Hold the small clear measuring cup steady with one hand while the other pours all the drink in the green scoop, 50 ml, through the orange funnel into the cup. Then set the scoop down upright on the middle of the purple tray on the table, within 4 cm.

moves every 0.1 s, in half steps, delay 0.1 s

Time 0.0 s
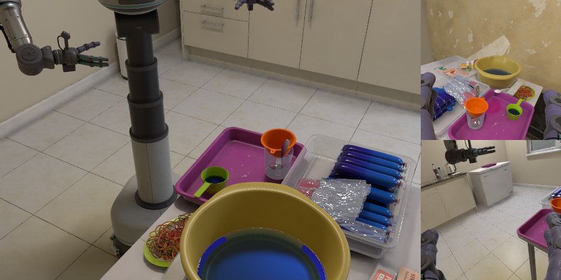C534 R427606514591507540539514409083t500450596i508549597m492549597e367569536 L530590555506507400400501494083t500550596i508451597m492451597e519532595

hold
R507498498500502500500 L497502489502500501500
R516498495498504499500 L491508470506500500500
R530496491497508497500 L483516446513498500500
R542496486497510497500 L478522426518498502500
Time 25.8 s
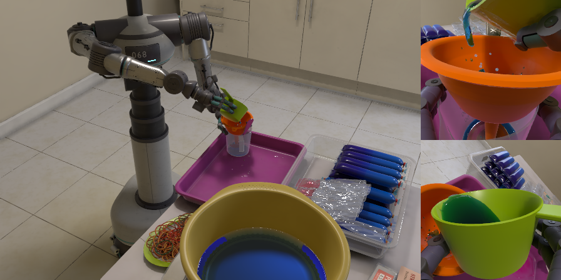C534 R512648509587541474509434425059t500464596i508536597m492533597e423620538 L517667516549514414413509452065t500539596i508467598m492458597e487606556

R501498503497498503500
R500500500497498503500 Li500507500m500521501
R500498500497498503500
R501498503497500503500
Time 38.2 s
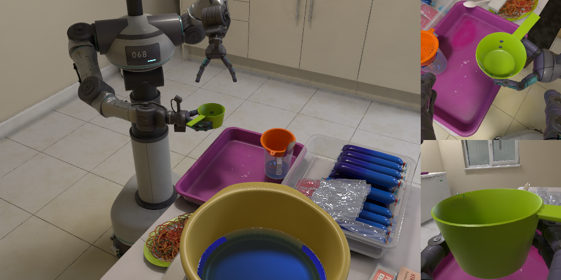C534 R497648499600500493493499400059t500464596i508536597m492533597e412648538 L501626513499578438400502504083t500550596i508451597m492450597e510576592

L490514472504502501500
L497506489
hold
L500500500
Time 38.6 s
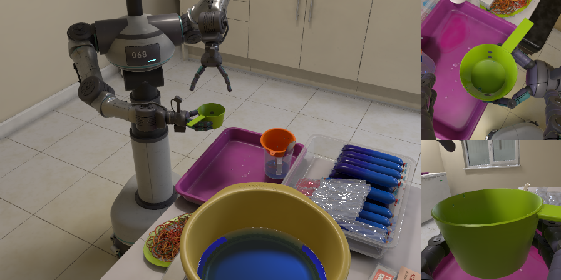C534 R497648499600500493493499400059t500464596i508536597m492533597e412648538 L498629506497582443400500506083t500550596i508451597m492450597e509580584

hold
hold
L500516494
L500532485
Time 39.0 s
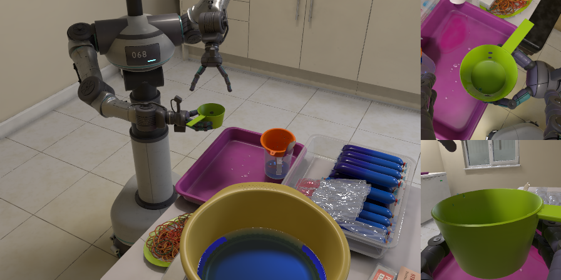C534 R497648499600500493493499400059t500464596i508536597m492533597e412648538 L498629506496582442400500506083t500550596i508451597m492450597e509580584

L500546479
L498552479e500526468
L498548480
L499538485
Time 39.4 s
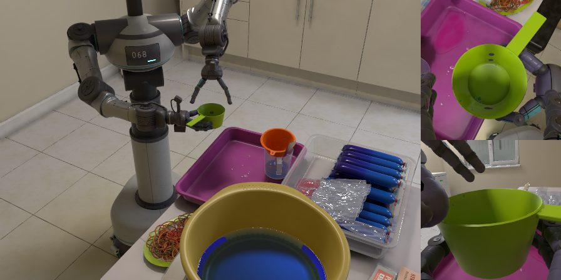C534 R497648499600500493493499400059t500464596i508536597m492533597e412648538 L498639501496582443400500506083t500550596i508451597m492450597e508585577

L499526491
L499516496
hold
hold
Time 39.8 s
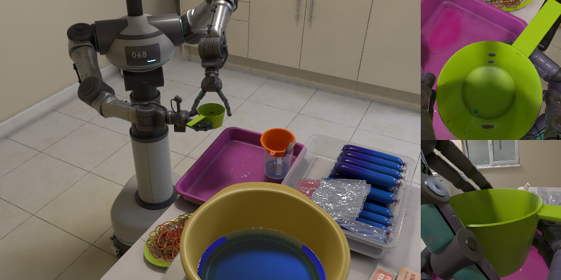C534 R497648499600500493493499400059t500464596i508536597m492533597e412648538 L498644500496582442400500506083t500550596i508451597m492450597e508587575

L500500500
hold
Lt500498500i500502500m500502500
Lt500495500i500505500m500506500
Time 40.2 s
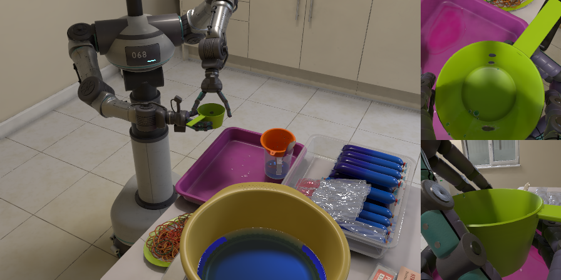C534 R497648499600500493493499400059t500464596i508536597m492533597e412648538 L498644499496582442400500506083t500550596i508451597m492450597e508587575

Lt500495500i500505500m500505500
Lt500495500i500504500m500505500
Lt500496500i500504500m500504500
Lt500496500i500504500m500505500
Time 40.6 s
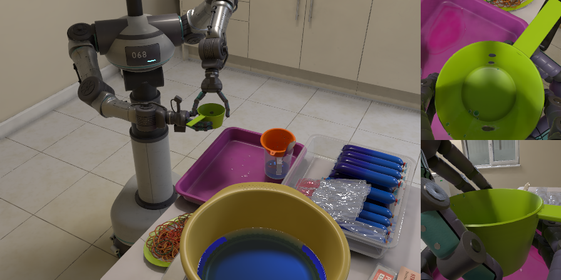C534 R497648499600500493493499400059t500464596i508536597m492533597e412648538 L498644499496582442400500506076t500544596i508457597m492457597e508587575

Lt500497500i500504500m500504500
Lt500497500i500504500m500504500
Lt500497500i500504500m500504500
Lt500497500i500499500m500504500
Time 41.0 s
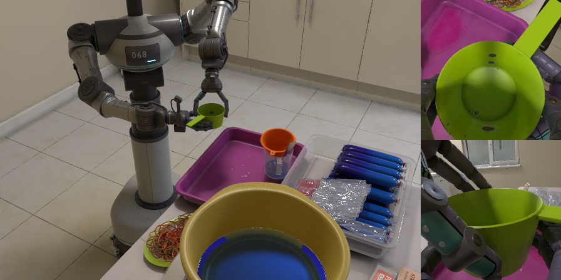C534 R497648499600500493493499400059t500464596i508536597m492533597e412648538 L498644499496582442400500506068t500541596i508461597m492461597e508587575

Lt500497500m500505500
Lt500499500i500502500m500502500
Lt500495501i500507501m500505501
Lt500490501i500511501m500509501
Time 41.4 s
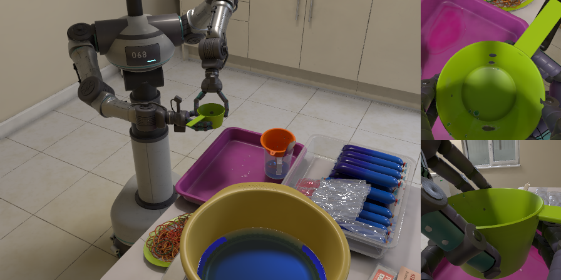C534 R497648499600500493493499400059t500464596i508536597m492533597e412648538 L498644499496582442400500506066t500539596i508460597m492463597e508587575

Lt500489501m500510501
Lt500488500i500510500m500511500
hold
hold
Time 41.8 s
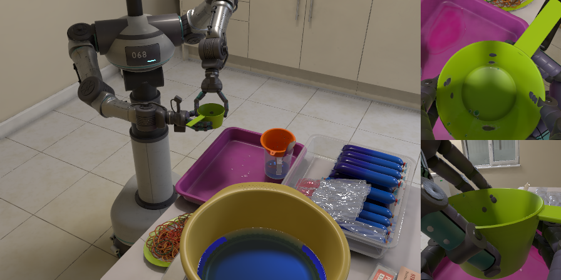C534 R497648499600500493493499400059t500465596i508536597m492533597e412648538 L498644499496582442400500506063t500537596i508463597m492464597e508587575

hold
Rt500512499i500491500m500491500
Rt500504500i500497500m500497500
Rt500499500i500501500m500501500
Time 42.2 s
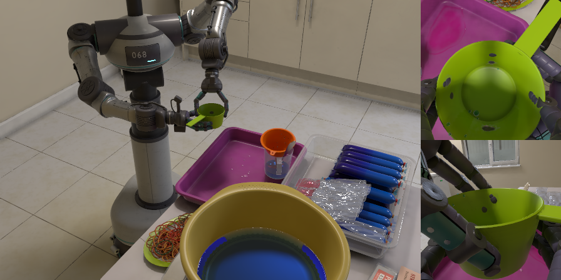C534 R497648499600500493493499400059t500464596i508536597m492533597e412648538 L498644499497582442400500506063t500537596i508463597m492464597e508587575

hold
Rt500499500i500501500m500501500
Ri500501500m500501500
Rt500497500i500503500m500503500
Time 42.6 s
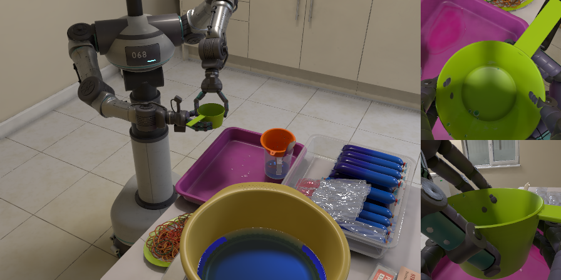C534 R497648499600500493493499400062t500463596i508538597m492535596e412648538 L498644499497582442400500506063t500537596i508463597m492464597e508587575

Rt500494500i500506500m500507500
Rt500491500i500509500m500510500
Rt500491500i500509500m500511500
Rt500493500m500508500
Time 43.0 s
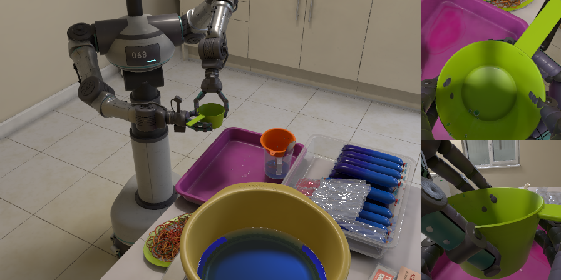C534 R497648499600500493493499400074t500457596i508543597m492541597e412648538 L498644499496582442400500506063t500538596i508463597m492464597e508587575

hold
hold
hold
hold
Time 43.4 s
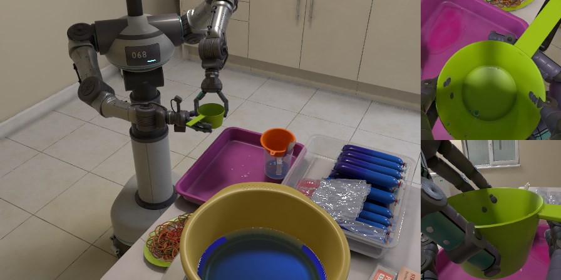C534 R497648499600500493493499400083t500450596i508549597m492550597e412648538 L498644499496582442400500506063t500538596i508463597m492464597e508587575

hold
R497498501
R487498500
R472500502 L502498501
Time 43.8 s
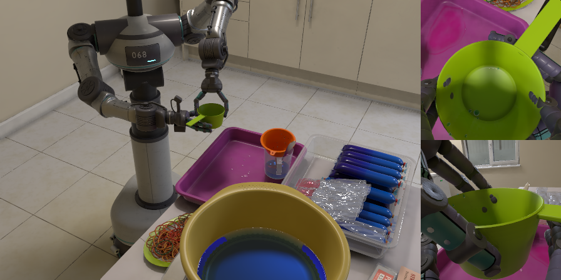C534 R497648499600500493493499400083t500450596i508549597m492549597e412648538 L498644499496582442400500506063t500538596i508463597m492464597e508587575

R444500505 L513500498
R420500508 L531502495
R413500508 L552514489502494501500
R420500508 L568524484500486500500
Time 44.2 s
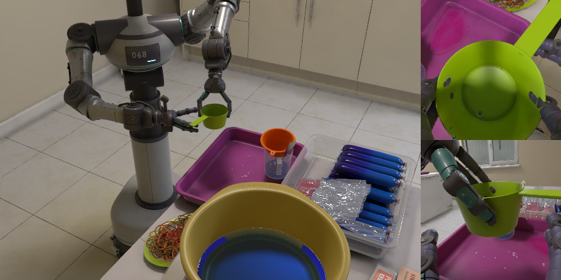C534 R484648500600500493493499400083t500450596i508549597m492549597e394652536 L503645499497582442400500506063t500538596i508463597m492464597e511590574

R441498506 L556528482500474500500
R463498503 L535528484500466500500
R483500501 L520532483500462500500
L516534484500462500500
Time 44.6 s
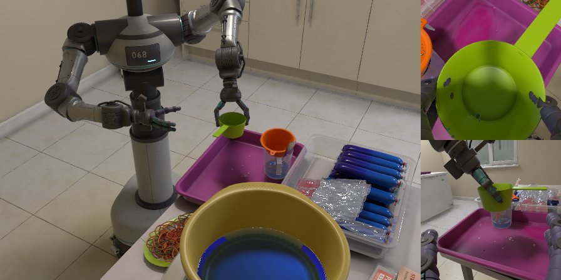C534 R473648500600500493493499400083t500450596i508549597m492549597e386653537 L514651495508582443401500485063t500538596i508463597m492464597e508594569

L512536487501462498500
R499498502 L510536488499460497500
L506538487498460499500
L506538489500462500500
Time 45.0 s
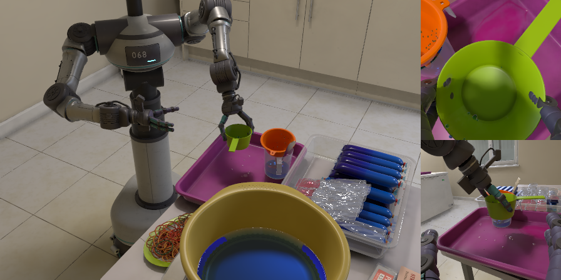C534 R472648500600500493493499400083t500450596i508549597m492549597e386653537 L516658493523582447408500461063t500538596i508463597m492464597e500597564

L506538489500462500500e473542473
L505540491500464500500
L507548492500472500500
R500500500 L507550492500482500500
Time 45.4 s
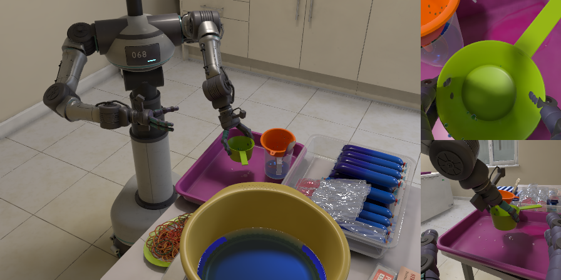C534 R472648500600500493493499400083t500450596i508549597m492549597e385653537 L518668490538582457424500435063t500538596i508463597m492464597e493608556

L508544494500490500500
L508536496
L505524497
L503514499
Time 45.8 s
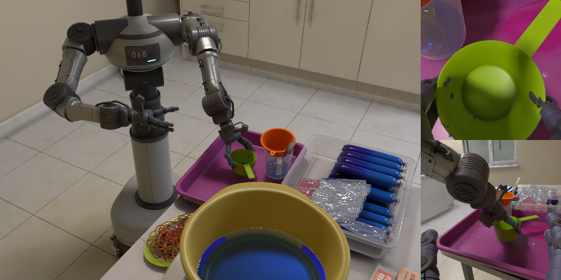C534 R472648500600500493493499400083t500450596i508549597m492549597e386653537 L520678489540582459429500430063t500538596i508463597m492464597e493617555

hold
hold
hold
Lt500494501i500505501m500505501
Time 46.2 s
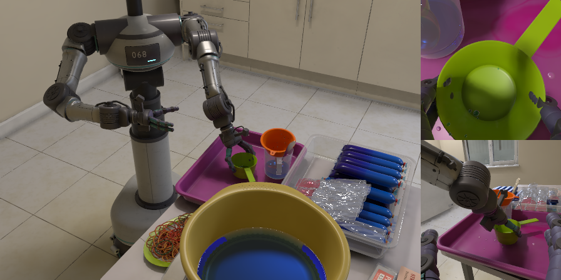C534 R472648500600500493493499400083t500450596i508549597m492549597e386653537 L520679489540582459429500430063t500538596i508463597m492464597e493617554

Lt500501500i500500501m500500501
Li500499500m500499500
hold
Lt500501500i500499500m500499500
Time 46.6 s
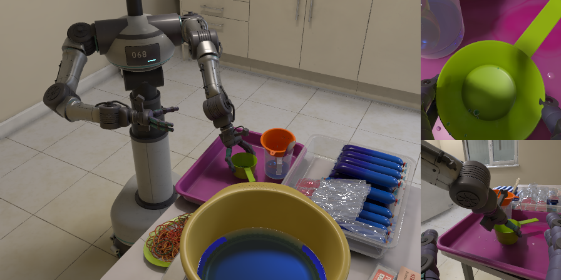C534 R472648500600500493493499400083t500450596i508549597m492549597e386653537 L520679489540582459429500430066t500539596i508461597m492463597e493617554

Lm500499500
Lt500505500i500495500m500495500
Lt500508500i500493500m500492500
L500500500t500509500i500491500m500490500
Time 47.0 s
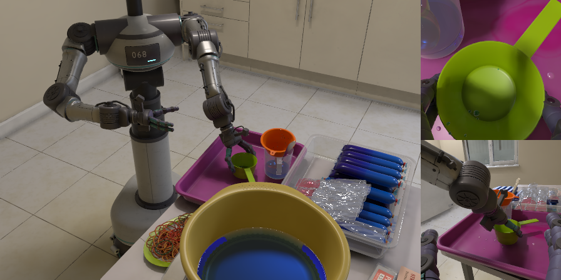C534 R472648500600500493493499400083t500450596i508549597m492549597e386653537 L520679489540582459429500430070t500541596i508459597m492461597e493617554

Li500494500
hold
hold
L497494501
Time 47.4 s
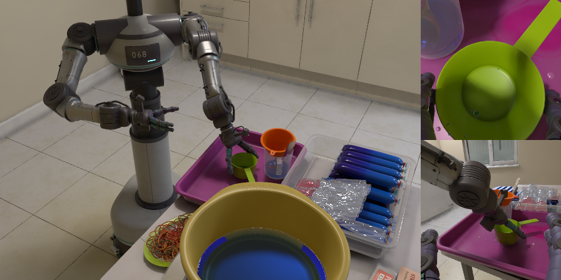C534 R472648500600500493493499400083t500450596i508549597m492549597e386653537 L520679489540582459429500430083t500550596i508450597m492451597e493617554

L494484505
L490466512
L486446517
L483432520
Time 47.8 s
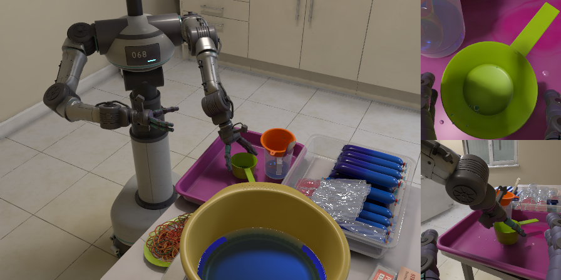C534 R472648500600500493493499400083t500450596i508549597m492549597e386653537 L518674490540582459429500430083t500550596i508450597m492451597e491609556

L481424521
L480422523
L478422522
L479432521e495450530
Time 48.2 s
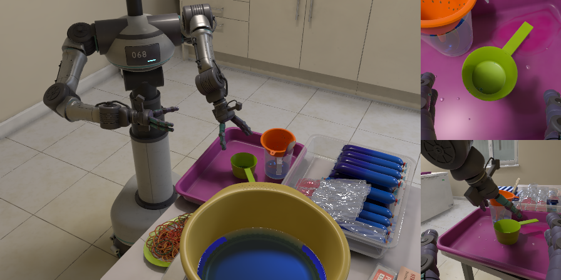C534 R472648500600500493493499400083t500450596i508549597m492549597e386653537 L514657495540582459429500430083t500550596i508450597m492451597e488595562

L483448520
L489468513
L494486505
hold
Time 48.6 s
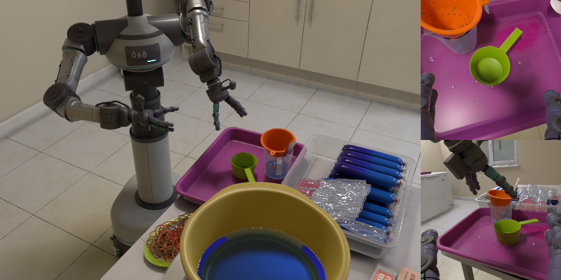C534 R472648500600500493493499400083t500450596i508549597m492549597e386653537 L511648498540582459429500430083t500550596i508450597m492451597e487589565

hold
hold
hold
hold
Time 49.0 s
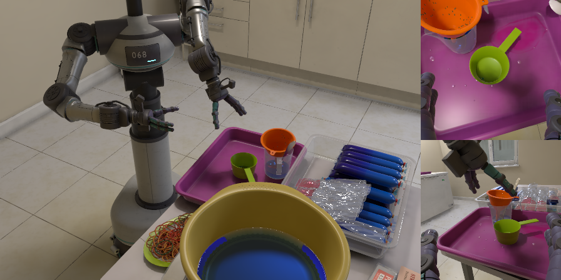C534 R472648500600500493493499400083t500450596i508549597m492549597e386653537 L511648498540582459429500430083t500550596i508450597m492451597e487589565

hold
hold
hold
hold
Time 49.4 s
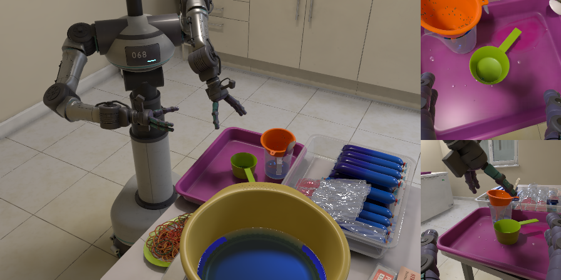C534 R472648500600500493493499400083t500450596i508549597m492549597e386653537 L511648498540582459429500430083t500550596i508450597m492451597e487589565

hold
hold
hold
hold
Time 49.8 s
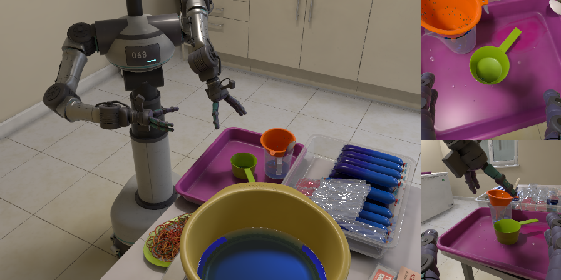C534 R472648500600500493493499400083t500450596i508549597m492549597e386653537 L511648498540582459429500430083t500550596i508450597m492451597e487589565

hold
hold
hold
hold
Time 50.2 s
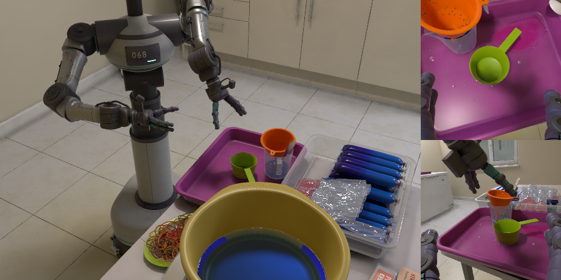C534 R472648500600500493493499400083t500450596i508549597m492549597e386653537 L511648498540582459429500430083t500550596i508450597m492451597e487589565

done
